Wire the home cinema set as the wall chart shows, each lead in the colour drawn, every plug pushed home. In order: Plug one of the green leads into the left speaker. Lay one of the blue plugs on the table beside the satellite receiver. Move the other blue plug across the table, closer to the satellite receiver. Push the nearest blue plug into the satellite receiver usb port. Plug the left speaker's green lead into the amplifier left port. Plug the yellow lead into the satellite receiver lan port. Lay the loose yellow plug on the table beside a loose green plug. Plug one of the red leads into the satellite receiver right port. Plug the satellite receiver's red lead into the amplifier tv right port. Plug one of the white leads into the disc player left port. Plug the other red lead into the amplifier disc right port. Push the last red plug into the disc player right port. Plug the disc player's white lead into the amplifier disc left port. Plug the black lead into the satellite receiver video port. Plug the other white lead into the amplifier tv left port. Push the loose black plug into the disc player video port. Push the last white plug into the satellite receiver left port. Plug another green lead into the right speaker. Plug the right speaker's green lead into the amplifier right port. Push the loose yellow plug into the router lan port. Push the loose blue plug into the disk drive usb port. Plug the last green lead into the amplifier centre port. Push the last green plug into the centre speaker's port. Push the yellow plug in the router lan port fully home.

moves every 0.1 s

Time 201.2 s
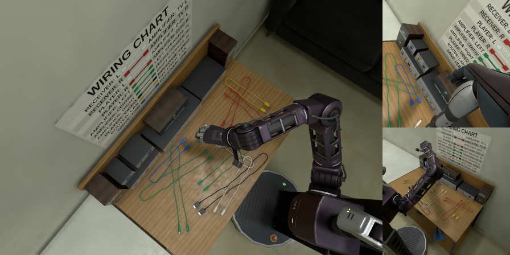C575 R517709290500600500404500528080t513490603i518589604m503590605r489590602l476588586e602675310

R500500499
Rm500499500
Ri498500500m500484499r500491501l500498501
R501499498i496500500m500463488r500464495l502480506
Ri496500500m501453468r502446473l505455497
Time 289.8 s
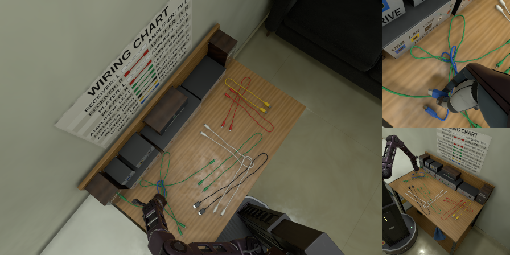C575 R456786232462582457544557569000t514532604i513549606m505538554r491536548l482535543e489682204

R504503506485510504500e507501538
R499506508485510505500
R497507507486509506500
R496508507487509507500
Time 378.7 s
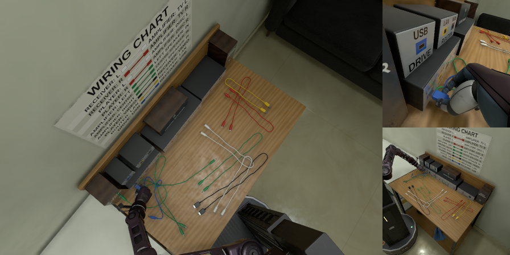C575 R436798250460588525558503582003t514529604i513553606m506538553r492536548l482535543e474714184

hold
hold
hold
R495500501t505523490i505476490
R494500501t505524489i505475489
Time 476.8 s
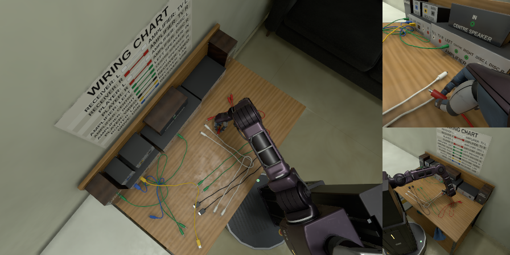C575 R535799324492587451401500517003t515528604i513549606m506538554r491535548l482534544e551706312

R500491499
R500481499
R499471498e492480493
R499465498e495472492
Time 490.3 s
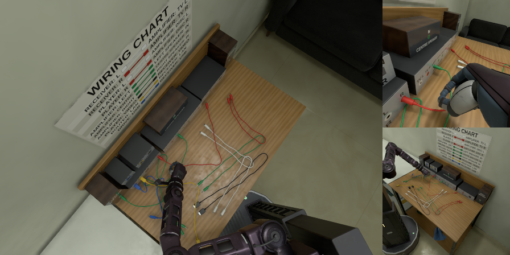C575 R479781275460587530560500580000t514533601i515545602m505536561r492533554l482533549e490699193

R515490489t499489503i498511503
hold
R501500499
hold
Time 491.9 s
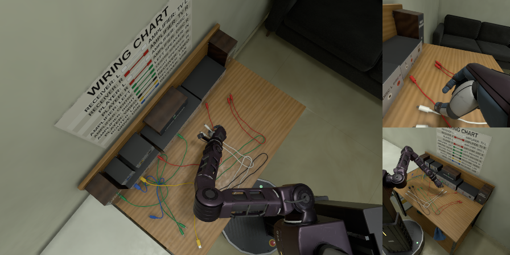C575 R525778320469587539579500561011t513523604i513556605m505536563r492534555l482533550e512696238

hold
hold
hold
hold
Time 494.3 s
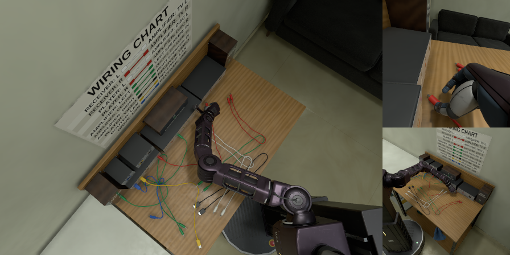C575 R522801358475587543586500551011t513523604i513556605m505536563r492534555l482533550e517727269

R497517505
R499513501
R500507499
R500502499
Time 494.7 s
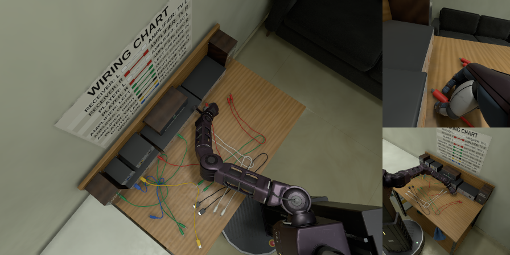C575 R522806359474587543585500552010t514523604i513555605m505536563r492534555l482533550e519733270

hold
Rt499500500
Rt499505500i500496500
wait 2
Rt499505500i500495500
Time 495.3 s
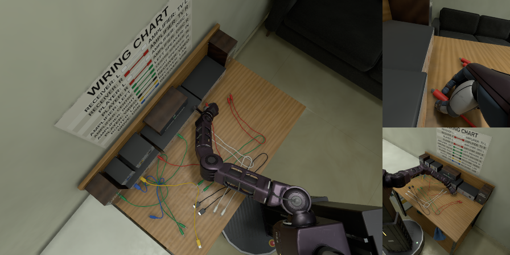C575 R522806359474587543585500552006t514526605i513553605m505536563r492534555l482533550e519733271

Ri500495500
Rt499505500i500495500
Rt499504499i500495499
Rt500510496i502490496m500500498r500500499l500500499
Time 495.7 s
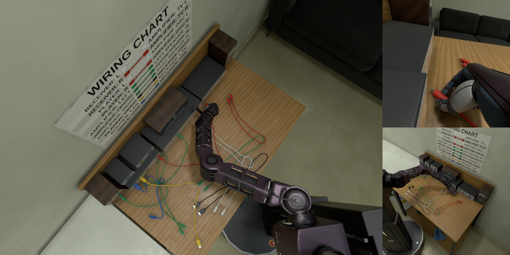C575 R522806359474587543585500552003t514528605i513551606m505536563r492534555l482533550e519733271

Rt501516494i503484494m500500497r500500497l501500498
Rt501516494i503483493
Rt501516494m500500497l501500498
R501497499m500500497r500500498l500500498
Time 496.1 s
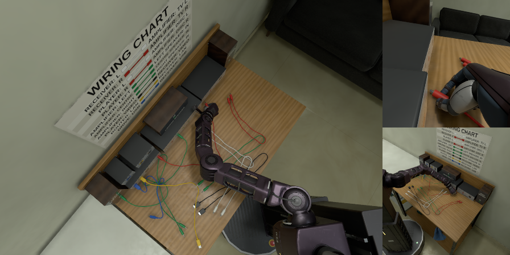C575 R522806359474587543585500552001t514529604i514550605m505536560r492533553l483533548e519733271

R501494499r500500498l500500498
R500489499t501513496i501486495m500500497r500500498l500500498
R501486499t501508498i500491497r500500498l500500498
R501485499t502506498i501493497m500500497r500500498
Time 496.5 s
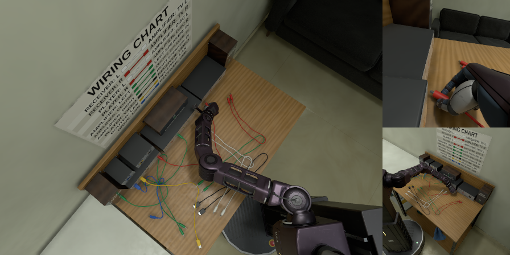C575 R522802359474587542585500552001t513529604i513550605m505536556r492533550l482533545e518729270

R501487499t502507498i501493498r500501498l500501499
R500492499m500501499
hold
R501499499
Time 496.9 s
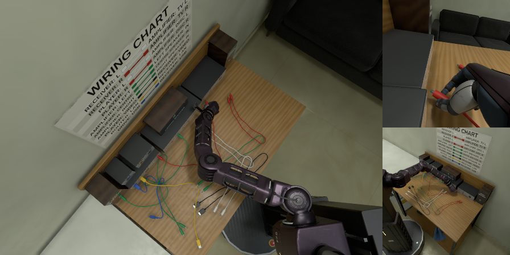C575 R522799359474587543585500552002t513529604i513550606m505537554r492534548l482534544e517726270

Rr499501500
R500498498
R498493493500499500500
R495488486500498500500
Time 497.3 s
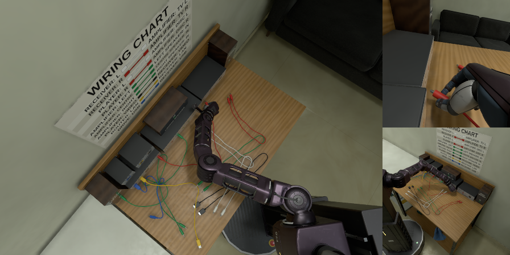C575 R521797357473587542585500553002t513529604i513551606m505537554r491535549l482534544e517725269

R489487473501495500500
R484489462500493500500
R481491454500491500500
R480493451500489500500t501509498i501491497r500501499l500501499
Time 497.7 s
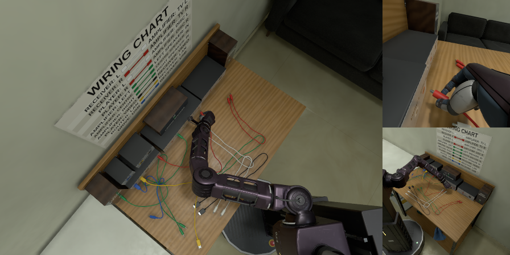C575 R513793340468586539578500563002t513529604i513551606m505537554r491535549l482534544e512716256

R479495449500487500500t502511497i502489496m500500499
R480498448500487499500t502512496i502487495
R480501448500487499500t502514495i502486495
R479502449500487500500t502515494i503485494
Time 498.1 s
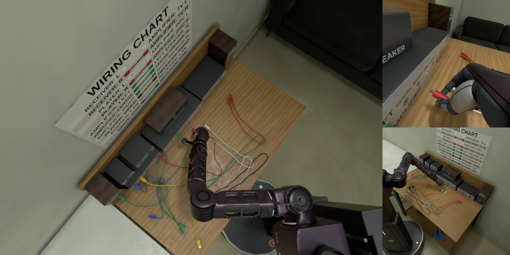C575 R504793318462587532564499577001t514529604i513550605m505537553r491536548l482535543e511711237

R479504450500488500500t502516494i503484494r500501499
R477506453500488500500t502511496i502489496m500501499l500500499
R471509466500490500500t501506498i500493497
R467511481499492501500m500500501
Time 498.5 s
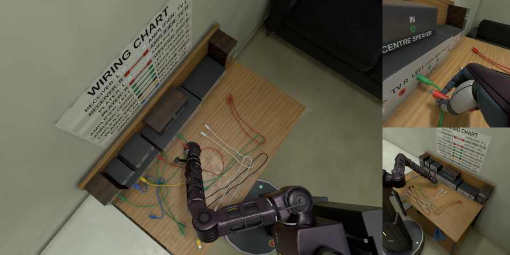C575 R492796300457587526551499586003t514529604i513550605m505538553r491537547l481535543e513714221

R471510498499495500500i501493498r500499501l501500501
R478506509500498500500t501509497i501491497m500500501
R489502508t502511497i502489497m500500499
R498500502t502512496i502488496r500500499
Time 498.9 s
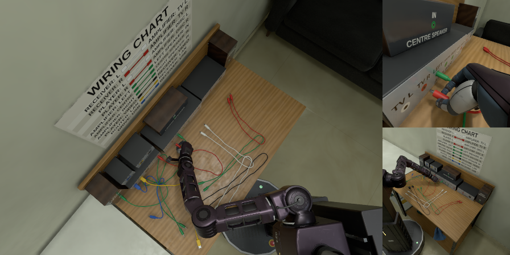C575 R484799303457587524548500588002t514529604i513550605m505538553r492536548l482535544e513720223

Rt502510497i502489497l500500499
Rt501506498i501493498
R500499500t501507498i501492497m500500501
R497500501501501501500t501508498i501491497
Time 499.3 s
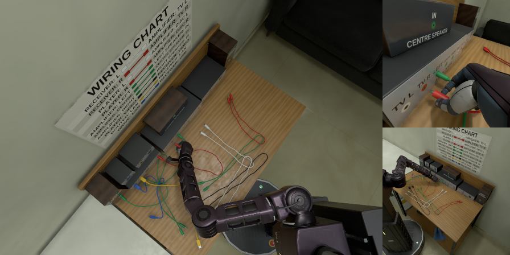C575 R483799303456587524548500587002t514529604i513550605m505538553r492536547l482535543e513720223

R494500503501502502500
R495500503
R497499502
R498499501500502500500
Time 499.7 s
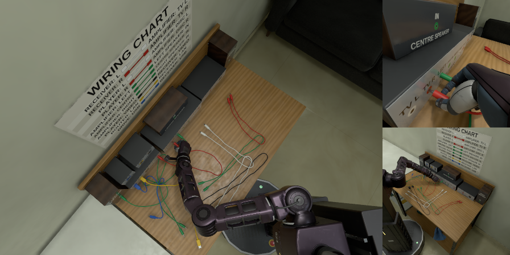C575 R481799304456586526550500587002t514529604i513550605m505538554r492536547l482535543e513722224

R497499501500503500500
R497499501500503500500e500502502
R497499501500503500500e499501504
Rt503510497i502489497m500500499e499500504
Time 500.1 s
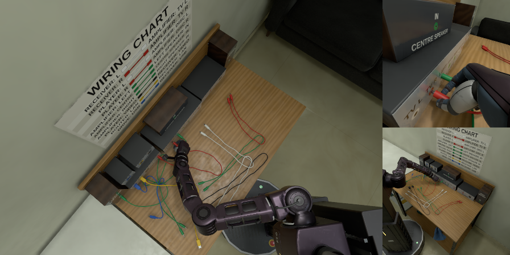C575 R480799305457586528554500584002t513529604i513550605m505538554r492536547l482535543e513723224

R498499500501501501500t503512496i502487496
Rt504514495i503485495
R499500499500500500500t504516494i503484493
Rt504518493i503482492
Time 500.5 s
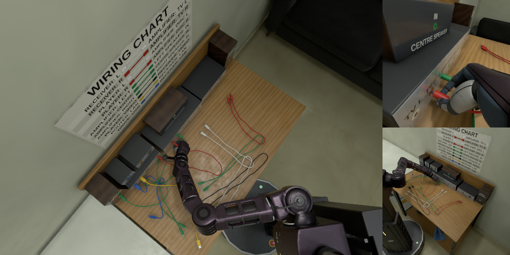C575 R480799305458586528555500583001t513530604i514550605m505538553r492536547l482535543e513723224

R498499500t504522490i504478489
R497499501499502499500t505530485i506471484
R496498501499506498500t506531484i507470483
R494499501499509499500e498502509
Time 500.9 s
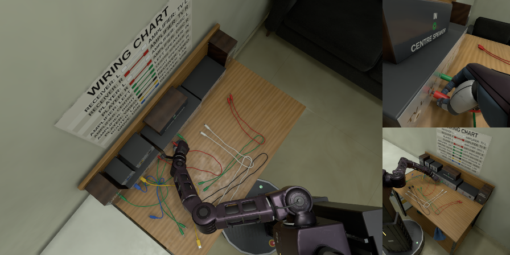C575 R480799305461587530560500580001t513530604i513549605m505538553r492536547l482535543e513724225

R492500502500511500500e497502514
R492500503500510500500
R492499503500507501500
R491500502500504501500
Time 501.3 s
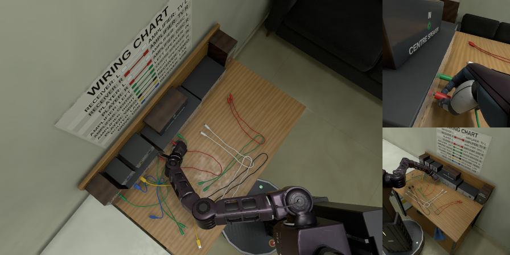C575 R479799305466587534570500571000t510531604i513550605m505538553r492536547l482535543e512724229

R491500501e498501508
R490501501e499498507
R491501500e499498506
Rt510528485r500501500
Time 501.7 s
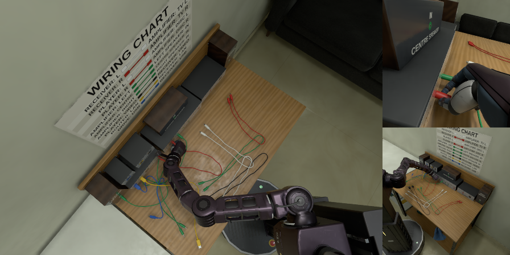C575 R478799306466588535571499570000t510533603i513552606m505538553r492536547l482535543e512724231

hold
hold
R498500501500497501500t506514494i503482493
R503499501501496501500t500499500i500499500r500499500
R504499501501495501500t500498500i500502500e499492498
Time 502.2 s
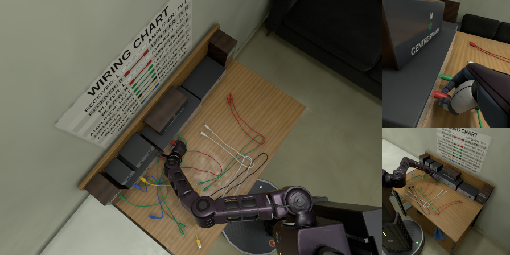C575 R478799306465587534569500572001t510531603i513552606m505538553r492536547l482535543e512723230

R505499501500495500500t500497500i500505500e499491500
R506497499500495500500t501493500i500507499m500500502r500500501l500500501e499491499
R506493497500496501500t502492501i500504500m500497504r500498503l500498504e499489497
R507488494500496501500t502493501i500501500m500499507r500499505l500499503e500483493
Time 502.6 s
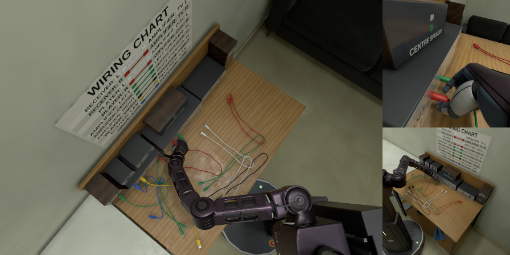C575 R480797306462587532564500577010t511524604i513558605m505537554r492535548l482534544e512718229

R510483492500496500500t502497500m500499506l501499505e500478492
R512479491500497500500t501500500m500501505r500500502
R513477491r500500502l501499503
R509485493501499500500e502482494
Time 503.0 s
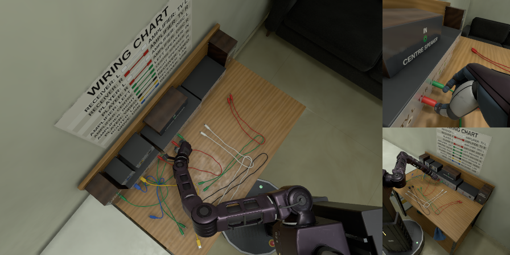C575 R484789302460587530561500579012t512522604i513557605m506536561r492534552l482533549e512709225

Rm500500501r500500502l500500501
Rl500500501
Rr500500502
R503499499i500499500
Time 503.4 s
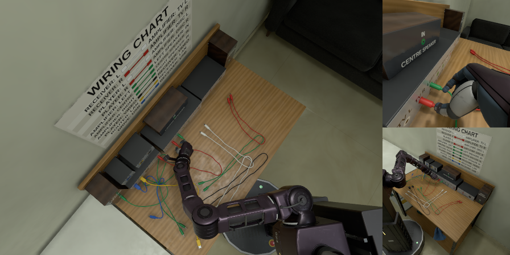C575 R485788302460587530560500580012t512522604i513557605m506536562r492534554l482533550e512707225

R511498499t501507498i501492498
R521497499500501500500t500501500i500499500
R533496499500502500500t501509498i501491498m500500499r500500499l500500499
R543495501500503500500t501515496i502485495m500500497r500500497l500500498
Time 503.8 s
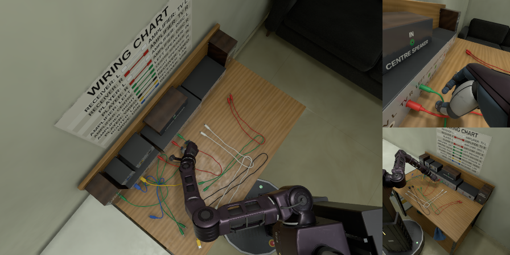C575 R493787302461587531561500579006t513526604i513553605m506536562r492534555l482533550e513705222

R548495509500504500500t500497501i499503501m500500501r500500501l500500501
R549497518500505500500l500500501
R546499529500506500500m500500502r500500502
R541501536500506500500
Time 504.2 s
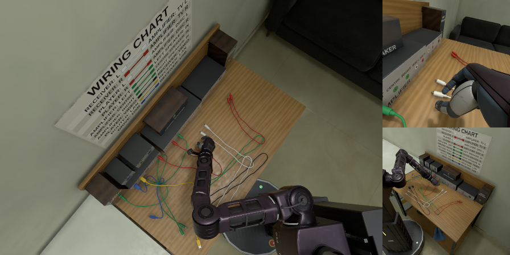C575 R513786309463586533567500575008t513524604i513555606m506536563r492534556l482533550e512704227

R538505536500505500500i500501500
R535509530500504500500
R523513521500503500500
R509515514500502500500
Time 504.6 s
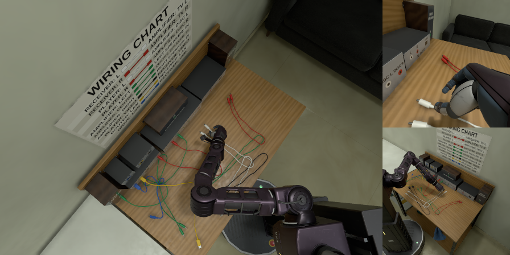C575 R527790323464587535571501570010t513523605i513555606m506536562r492534556l482533550e510710242

R502510507
hold
R501500499
hold
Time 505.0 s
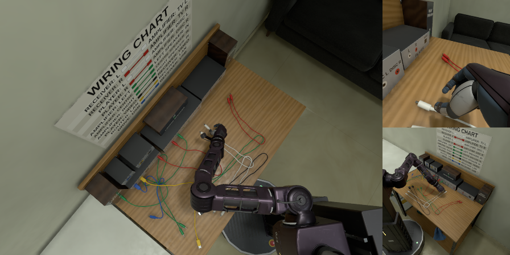C575 R528793325465587536572500570010t513523605i513555606m506536562r492534556l482533550e510713244

R499501500
R493510505
R488519510501499500500
R488522510
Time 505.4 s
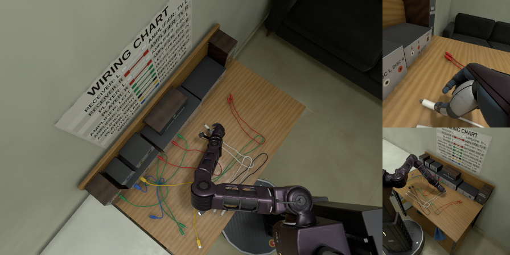C575 R525798327465587536571500570010t513523605i513555606m506536562r492534556l482533550e511717246

R491521507500498500500
R496518504
R499514501
R500507499
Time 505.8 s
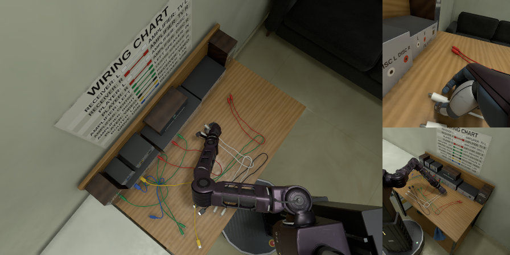C575 R522806330465587535570500571010t513523605i513555606m506536562r492534556l482533550e512724248

hold
Rt499500500
hold
Rt499505500i500495500
hold
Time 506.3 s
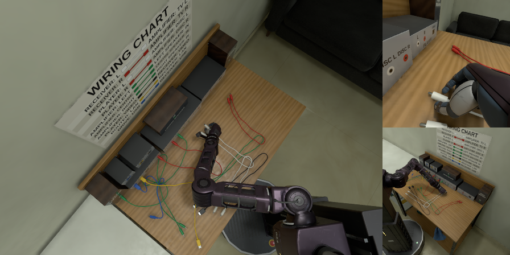C575 R522806330464586535570500571008t514525605i513555606m506536562r492534556l482533550e512725248

Rt499505500i500494500
Rt499505500i500492500
Rt499505500i500492499
Rt499500500i501491499
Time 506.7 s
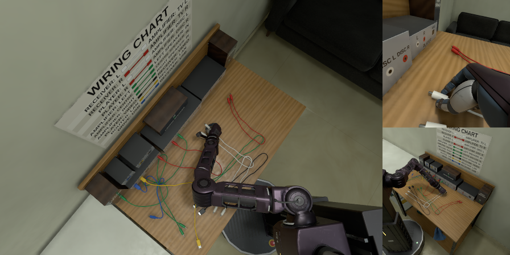C575 R522806330465586536570499571002t513528605i513551607m506536562r492534556l482533550e512725248

Rt501506498i502489497r500500499
Rt501513495i503484494m500500498r500500497l500500498
Rt501518493i503481491m500500497l501500498
R499498499i503482492
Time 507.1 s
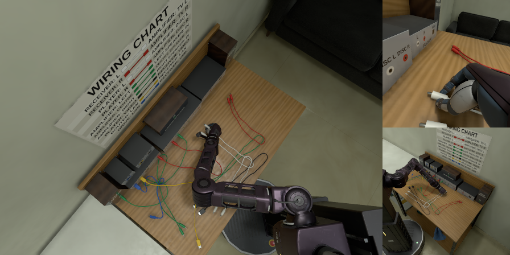C575 R522806329464587535570500571001t513529604i516549606m506536560r492534553l482533548e512725248

R499494500m500500497r500500498l501500498
R500490500t502514495i497485493m500500497r500500498
R501487499t507508498i493490496r500500498l500500498
R501485498t509506499i495492497m500500497r500500498l500500498
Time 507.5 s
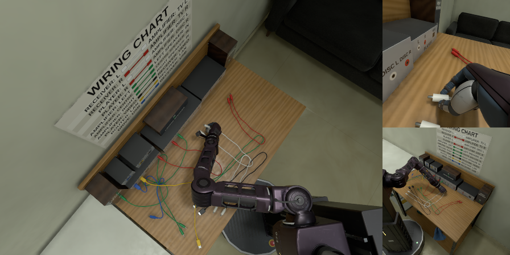C575 R522802330464587535570500571001t511528604i513549606m506536557r492534551l483533546e511721248

R501486499t508508498i500492498r500500498
R500491499t504510497l500501498
Rm500501499r499501499
hold
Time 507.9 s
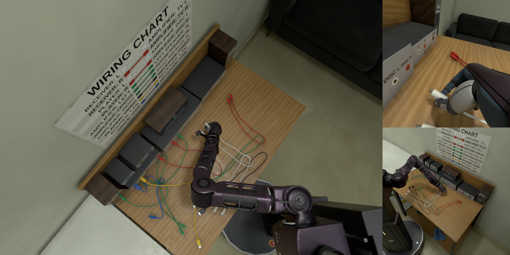C575 R522799329464587535570500571002t516528605i513549606m506537555r492534549l482534544e511718248

hold
R503494505t500509497r500501499l500501499
R506488512500498500500
R510487524500495500500
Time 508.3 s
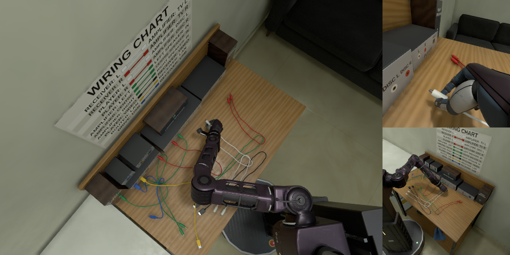C575 R523796333464587534568500573002t515529604i513550606m506537555r492535548l482535543e511716250

R515489534500492500500
R518494542500490500500
R519500547500488500500e516505552
R515506546500489500500t499509497i502490496m500500499e519510549
